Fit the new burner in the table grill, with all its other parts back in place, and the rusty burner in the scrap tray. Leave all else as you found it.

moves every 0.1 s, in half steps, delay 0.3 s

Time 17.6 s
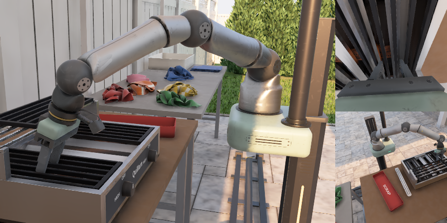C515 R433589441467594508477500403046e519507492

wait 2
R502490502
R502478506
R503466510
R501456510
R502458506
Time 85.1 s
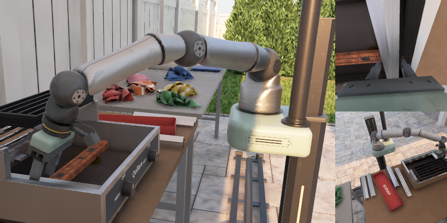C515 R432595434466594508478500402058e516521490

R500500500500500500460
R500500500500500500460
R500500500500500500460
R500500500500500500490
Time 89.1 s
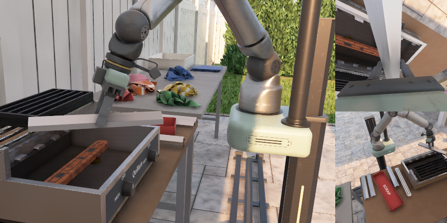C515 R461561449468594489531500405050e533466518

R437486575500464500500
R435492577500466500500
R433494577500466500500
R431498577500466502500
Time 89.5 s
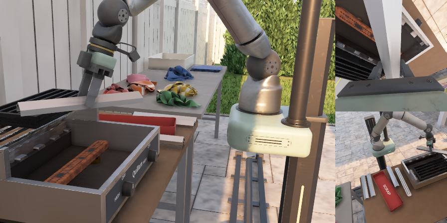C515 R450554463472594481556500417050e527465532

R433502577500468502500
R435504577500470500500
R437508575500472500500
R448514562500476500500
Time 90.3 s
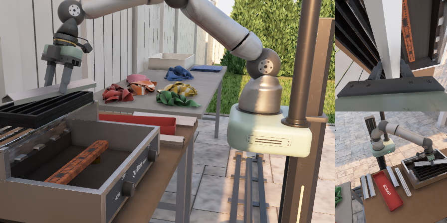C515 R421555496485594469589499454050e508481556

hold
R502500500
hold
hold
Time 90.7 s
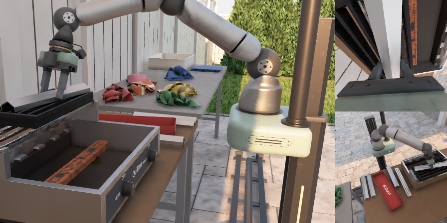C515 R418560499485594469591500458050e505486559

R500502498500500500510
R500502498500500500508
hold
hold
hold
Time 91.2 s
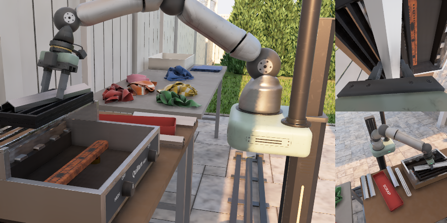C515 R418560499485594469591500458051e505486559

hold
R500488502
R500474500
R500460500
R502452498500504500500
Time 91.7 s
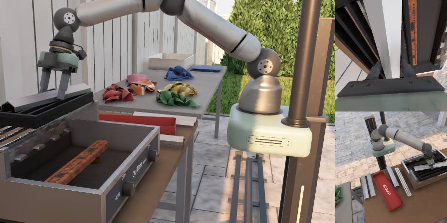C515 R418560499485594469591500458058e505486558

R504454498500512498500
R506462494498518498500
R507470491498528498500
R511476489498536498500
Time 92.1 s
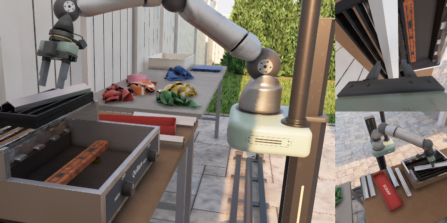C515 R418551499484594469589500455058e507483558

R511484487498540498500
R511492487498542496500
R513494487496544496500
R513496487496544496500
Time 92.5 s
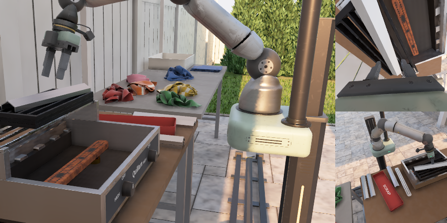C515 R420545497479594472577498436058e511477555

R513500489498542496500
R513504489498542498500
R515502487496544498500
R515504489496544496500
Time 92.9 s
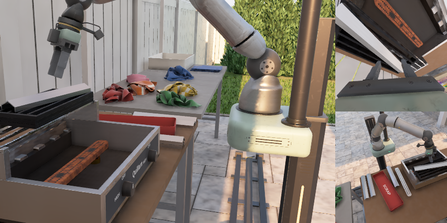C515 R423544494473594478551494414058e517471550

R513508489498544496500
R513506487498544496500
R515506487498542498500
R515510489498542498500
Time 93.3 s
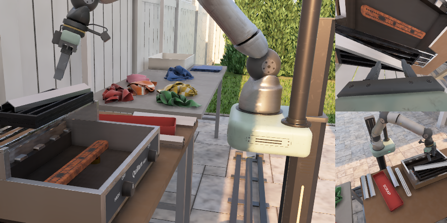C515 R426545492469594485519491402058e521467544

R515510489496544496500
R515510489496544496500
R517510489498544496500
R517510487498544496500
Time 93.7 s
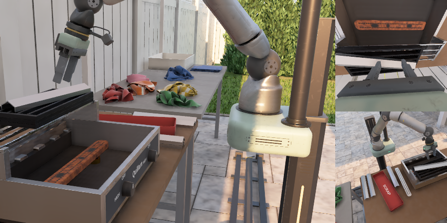C515 R430546489467594494485489402058e524466536

R515512489498544498500
R515514489498542498500
R517514487496542496500
R517512487496544496500
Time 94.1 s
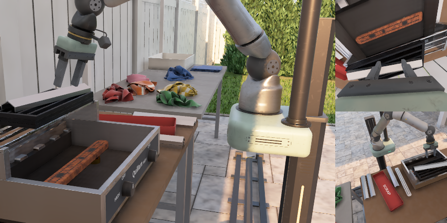C515 R433549486469595503453487413058e526466529

R517512489498544496500
R517514487498544498500
R517516489498544498500e495514482
R517514489496542496500e493514484
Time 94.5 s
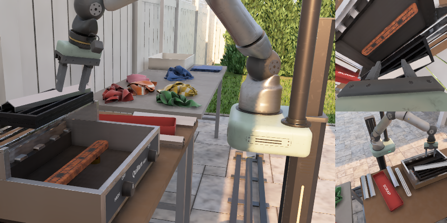C515 R437552484474596510426487434058e527468523

R515512489496542496500
R519514485498544496500
R519516485498544496500
R517516487496542498500
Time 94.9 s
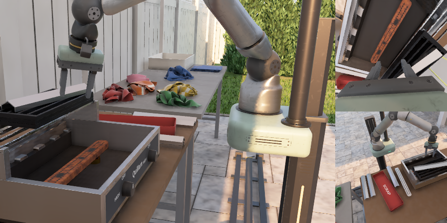C515 R441555481480597515408487463058e526471518

R515514489498540498500
R515514487498538496500
R513524489498532498500
R512534493498524498500
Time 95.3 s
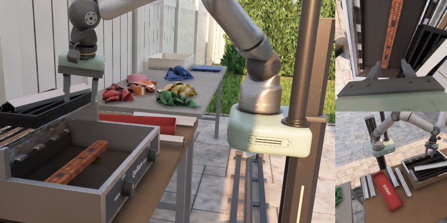C515 R445558478488598519401489496058e526475513

R510548493498518498500
R504560496500512500500
R502556498500506500500
R502542500
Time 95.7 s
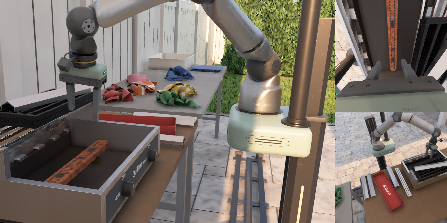C515 R448564476495598519402491518058e525478510

R500522500
R500508500
R500502500
hold
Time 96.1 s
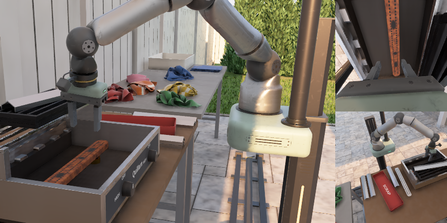C515 R448575475496598519403491523058e523482507

hold
R496510500
R492524503
R486546503
R482562503
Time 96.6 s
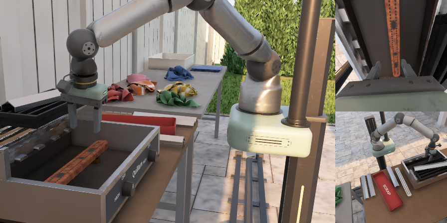C515 R448576475495598519403491523058e522483507

R480576505
R480578505
R484566503
R490554503
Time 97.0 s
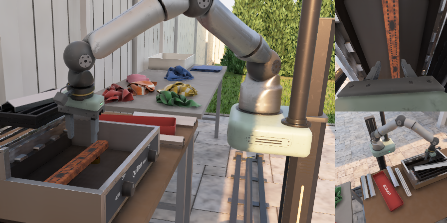C515 R445585476496598519403491523058e519489505

R496542500
R498532500
R500518500
R500508500
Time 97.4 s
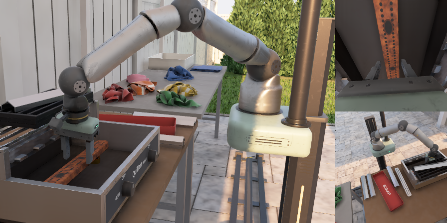C515 R442600477496598519403491522058e514498504

hold
hold
R500500500500500500460
R500500500500500500460
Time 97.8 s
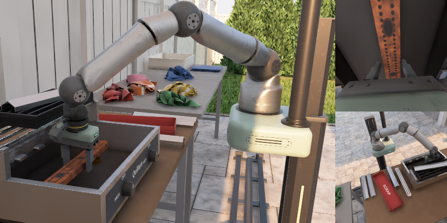C515 R442605477495598519403491523058e513501503

R502500500500500500460
R500500500500500500490
R500500500500500500490
R500500500500500500490
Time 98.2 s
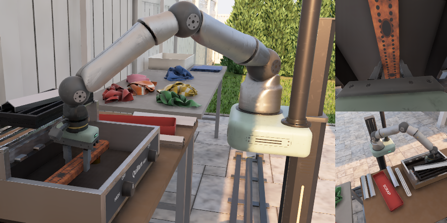C515 R442605477495598519403491523044e513501503

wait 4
R500490500
R500480500
R504462500
R508452499e509466513
R508454497e509470511
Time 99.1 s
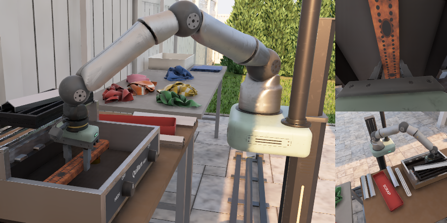C515 R442604477495598519403491522044e513501503

R506468500
R506484498
R502492498
hold
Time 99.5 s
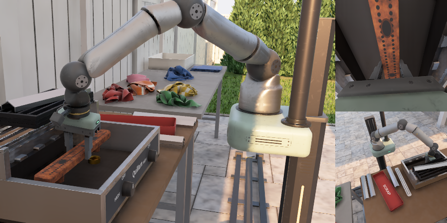C515 R443595477495598519403491523044e515495505

hold
hold
R500486500
R500468500
R500444500
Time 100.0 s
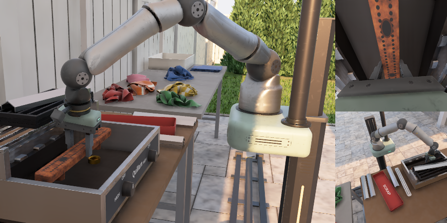C515 R444594476496598519403491523044e516494505

R500422502
R500406506500498500500
R503398512500494500500
R501398520500492500500
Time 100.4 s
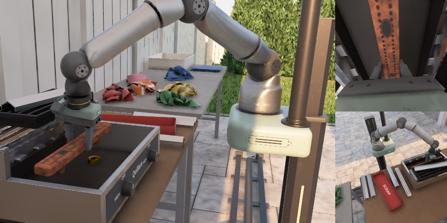C515 R444587476495598519403491523044e517491506

R502400530500488500500
R505410546500482498500
R508418560502478498500
R507434574502472500500
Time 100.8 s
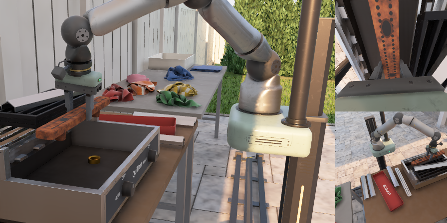C515 R444566479495598519402491519044e522480510

R510452583502468498500
R511472589502468498500
R509488592502466498500
R511500589502466498500
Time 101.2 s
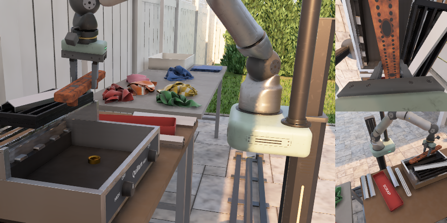C515 R445548492492598518400492501044e529468520

R511508589500466498500
R511516589500466498500
R511520591502466500500
R511526589502466500500
